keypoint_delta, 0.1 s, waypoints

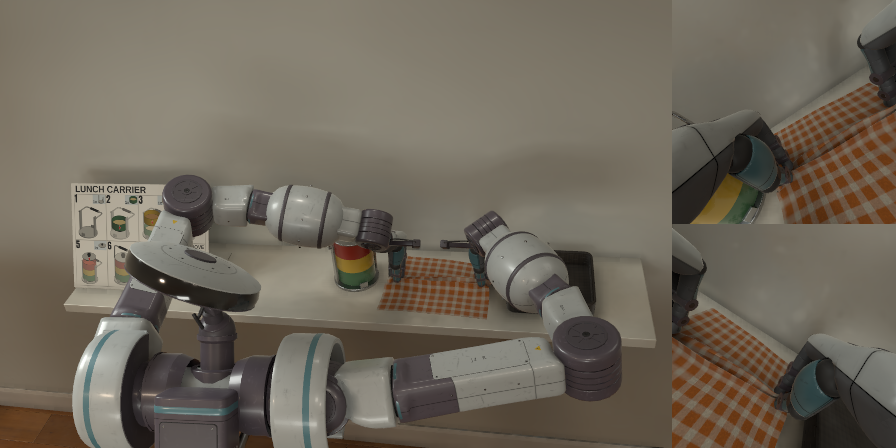R 234 1229 1484, 0 100 0, 23 0 97, 0, tips 21 44 154, 30 61 154, 6 58 154. L 19 1229 1529, 0 100 -1, -22 -1 -98, 0, tips 21 -48 154, 30 -64 155, 5 -61 155. Base. Camera 1270, -7 57 82, 99 12 0

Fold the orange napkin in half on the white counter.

R500500501500501499500501499t501516495i499492497m500498499 L500505499502500502502500502t501485495i500509497m501504498 B500500500
